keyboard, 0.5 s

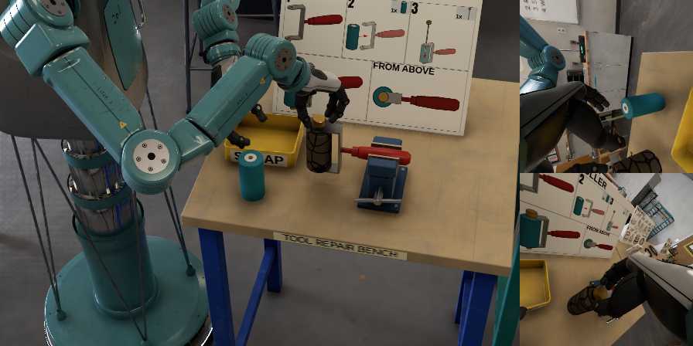R 63 1073 1269, 0 100 0, 90 0 45, 32, tips 16 23 124, 24 71 125, 6 70 125. L -69 1093 1269, 62 72 -32, 46 0 89, 66, tips 15 -7 125, 21 -87 126, 4 -88 125. Base. Camera 1245, -3 69 72, 100 5 0

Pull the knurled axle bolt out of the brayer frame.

R> f2 e36 l1 x14 thumb 0 7 1 index 0 -8 1 middle 0 -7 1
